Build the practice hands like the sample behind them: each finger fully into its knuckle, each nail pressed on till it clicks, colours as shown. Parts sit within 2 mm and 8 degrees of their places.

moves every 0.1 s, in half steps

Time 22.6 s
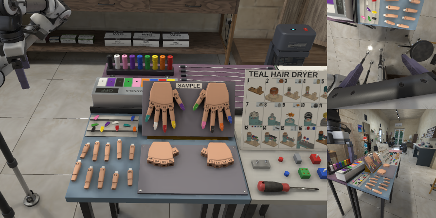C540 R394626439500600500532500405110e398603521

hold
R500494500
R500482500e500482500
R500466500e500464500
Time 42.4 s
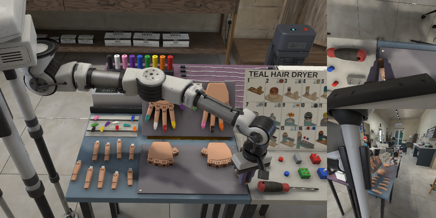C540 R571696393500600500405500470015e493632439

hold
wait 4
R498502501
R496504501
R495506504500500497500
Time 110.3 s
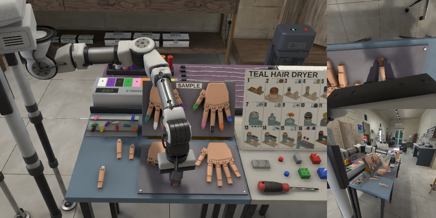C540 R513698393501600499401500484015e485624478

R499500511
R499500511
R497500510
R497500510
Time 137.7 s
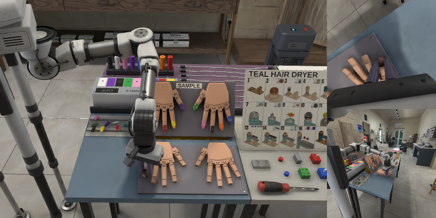C540 R488698402499600498405500530015e483621491

hold
hold
hold
hold
hold
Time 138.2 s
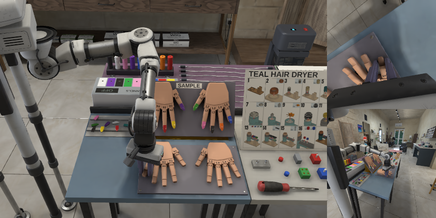C540 R489698402499600499405500530020e483621491

R500492500
R500482500
R500470500e497480500
R500464500e496474498
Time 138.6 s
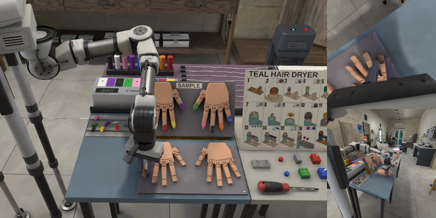C540 R489694402500600499405500530020e483619491

R500466500
R500474500
R500486500
hold
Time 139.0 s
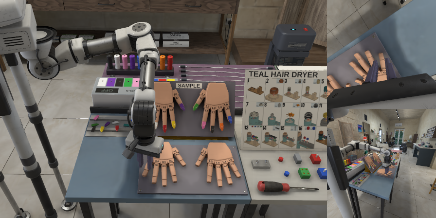C540 R489689402500600499405500530020e482616492

hold
hold
B498499496
B493495485
B484490470
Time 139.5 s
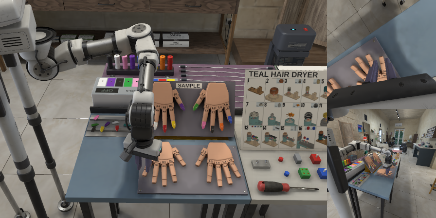C540 R486689397499600498406500533020e482616489

B475485454
B468482441
B464480432
B462479429
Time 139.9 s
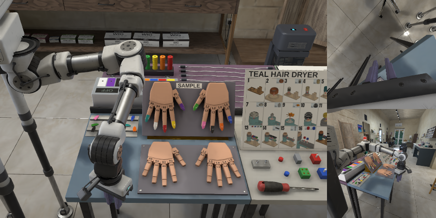C540 R464689362499600499412500548020e476616456

B462479429
B465480433
B470483442
B476486455
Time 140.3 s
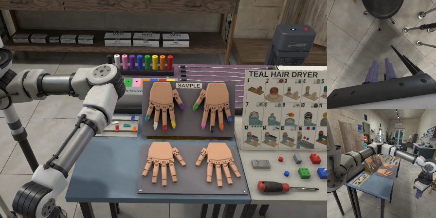C540 R434689329499600499423500563020e462616417

B484491470
B493496485
hold
hold
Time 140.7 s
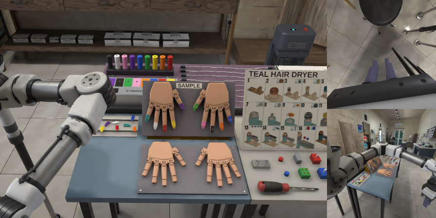C540 R427689323499600499425500566020e457616407

hold
hold
hold
hold
R504500512500500500509
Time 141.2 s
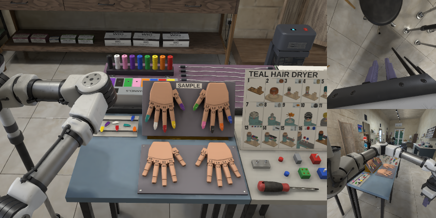C540 R427689323499600499425500566020e457616407

R508500529500498500500
R516500556500490500500
R523498581500476500500e507486581
R528498600500456500500e504478606
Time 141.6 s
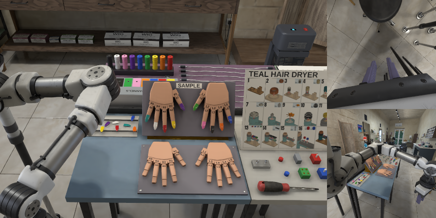C540 R430689333499600499420500560029e459615418

R531498611500436500493e497478616
R531500608501424502500e490480614
R530500603501420502500e482478610
R526500602501420502500e474478607
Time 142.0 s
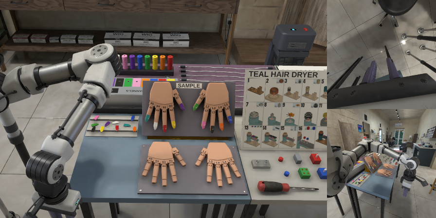C540 R436689355499600498401499515029e457611441

R524498603501420502500e466478605
R520498604503418500500
R517498603503418500500
R514500603502420499500
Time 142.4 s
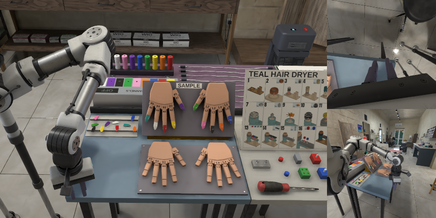C540 R440689376499600499409499458022e449607463

R510500604500420500500e437498608
R506500605501418502500e433516606
R504498603501418502500
R502498603501420502500
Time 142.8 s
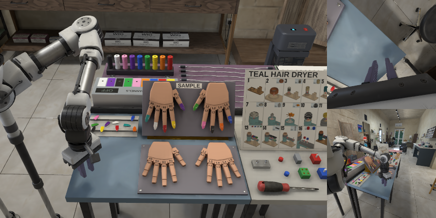C540 R442689397500600498447498415022e435608485

R497498604503420500500
R493500605503420500500e395482577
R490500604500420500500e385480567
R487500604500420500500e380496563
